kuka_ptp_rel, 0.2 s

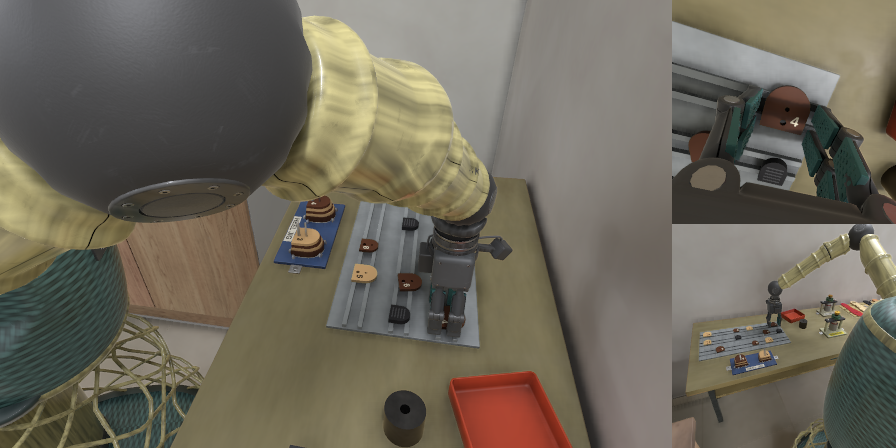R joints 126 22 38 103 -59 -52 72, 739 -99 26, 1 -1 -100, -29 -96 1, 56. Torso joints 528. Base. Camera 535 -573 591, 5 79 -61, 99 -10 -4

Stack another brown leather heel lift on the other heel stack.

PTP_REL {A1 -0.16, A2 -0.08, A3 -0.01, A4 -0.19, A5 0.06, A6 -0.02, A7 -0.09}
GRIP(41.1)
